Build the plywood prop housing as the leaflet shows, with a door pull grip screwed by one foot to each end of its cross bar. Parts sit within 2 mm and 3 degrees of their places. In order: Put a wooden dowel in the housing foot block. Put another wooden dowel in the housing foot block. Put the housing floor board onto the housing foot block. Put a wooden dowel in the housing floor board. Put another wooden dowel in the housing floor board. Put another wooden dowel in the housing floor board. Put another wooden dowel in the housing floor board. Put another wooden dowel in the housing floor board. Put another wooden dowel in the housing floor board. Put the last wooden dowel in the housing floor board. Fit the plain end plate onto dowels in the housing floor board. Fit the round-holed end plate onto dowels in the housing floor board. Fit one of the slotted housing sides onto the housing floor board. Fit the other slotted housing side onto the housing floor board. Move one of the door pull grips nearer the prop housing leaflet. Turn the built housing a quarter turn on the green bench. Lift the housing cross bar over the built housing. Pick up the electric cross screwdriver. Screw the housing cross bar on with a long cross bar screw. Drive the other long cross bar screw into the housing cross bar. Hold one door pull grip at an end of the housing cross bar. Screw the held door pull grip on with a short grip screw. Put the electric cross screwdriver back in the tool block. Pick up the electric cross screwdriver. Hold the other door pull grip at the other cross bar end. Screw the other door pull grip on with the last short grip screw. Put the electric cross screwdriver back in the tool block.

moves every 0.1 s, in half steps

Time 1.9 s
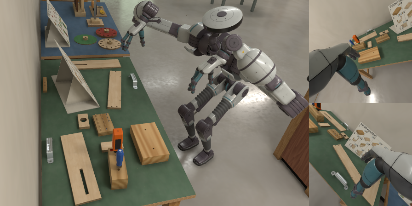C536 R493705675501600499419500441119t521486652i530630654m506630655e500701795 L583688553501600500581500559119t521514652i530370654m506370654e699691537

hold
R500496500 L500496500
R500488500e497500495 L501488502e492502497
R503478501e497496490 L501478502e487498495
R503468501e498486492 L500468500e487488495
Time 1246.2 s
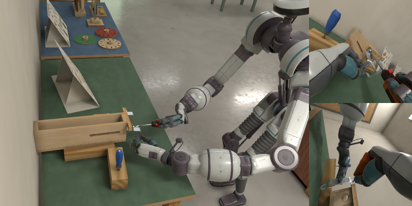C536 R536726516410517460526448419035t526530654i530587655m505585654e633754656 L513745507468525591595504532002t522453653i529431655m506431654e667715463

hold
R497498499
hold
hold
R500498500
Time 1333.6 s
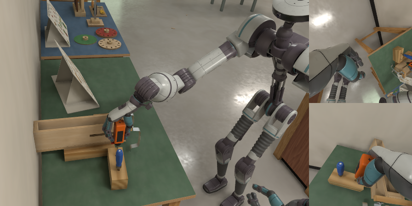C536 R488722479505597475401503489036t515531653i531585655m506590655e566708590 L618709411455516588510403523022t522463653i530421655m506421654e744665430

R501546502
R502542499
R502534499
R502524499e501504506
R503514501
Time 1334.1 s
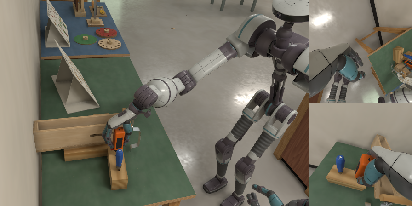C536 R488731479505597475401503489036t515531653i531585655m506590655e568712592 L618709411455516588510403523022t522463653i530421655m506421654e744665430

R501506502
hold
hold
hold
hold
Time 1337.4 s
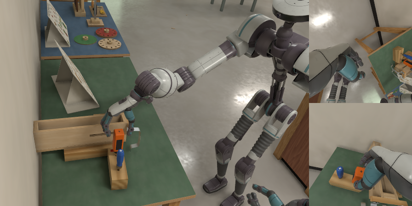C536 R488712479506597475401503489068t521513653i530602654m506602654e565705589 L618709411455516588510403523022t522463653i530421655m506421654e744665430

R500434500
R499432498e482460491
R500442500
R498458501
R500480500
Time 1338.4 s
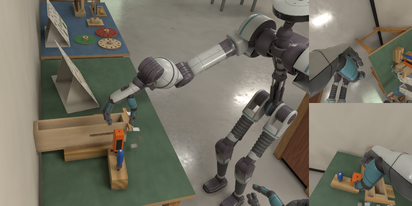C536 R490697481503597475401500489068t521513653i530602654m506602654e561697588 L618709410455516588510403523022t522463653i530421655m506421654e744664431

R550492554495498518500
R562490565493498521500
R570488571493500523500
R570490573494500520500
R570490573496498520500e514546584
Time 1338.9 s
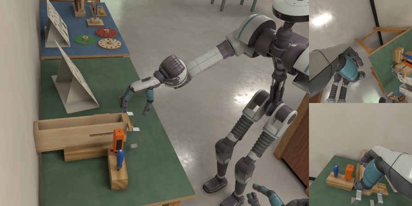C536 R505693498484593468403480490068t521513653i530602654m506602654e563713608 L618709411455516588510403523022t522463653i530421655m506421654e744665430

R571492574495498518500e512540585
R571490574495500518500e516536583
R571492574494500520500e518536580
R569488569495500522500e520530579
R564494565496498520500e520528575
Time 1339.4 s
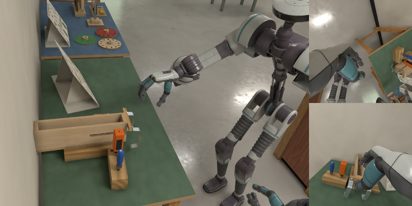C536 R522690516466587463408461491068t521513653i530602654m506602654e567723630 L618709411455516588510403523022t522463653i530421655m506421654e744665430

R548492550497498517500e517518558
R533498535497500512500e512514543
R517498516
hold
hold
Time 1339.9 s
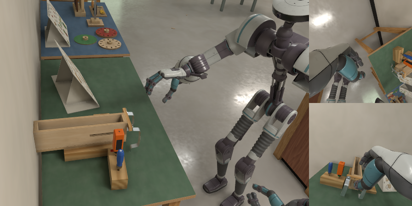C536 R528689523460583461412454492068t521513653i530602654m506602654e570726639 L618709411455516588510403523022t522463653i530421655m506421654e744665430

hold
hold
hold
hold
hold
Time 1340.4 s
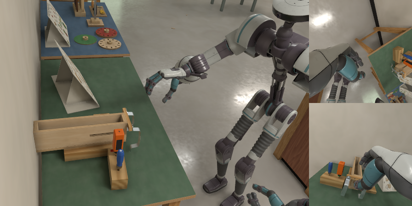C536 R528689523460583461412454492068t521513653i530602654m506602654e570726639 L618709411455516588510403523022t522463653i530421655m506421654e744665430

hold
hold
hold
hold
hold
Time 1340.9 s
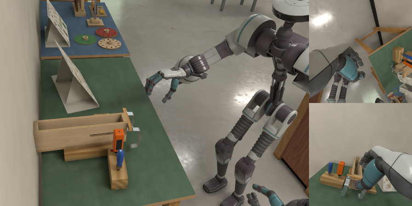C536 R528689523460583461412454492068t521513653i530602654m506602654e570726639 L618709411455516588510403523022t522463653i530421655m506421654e744665430

done
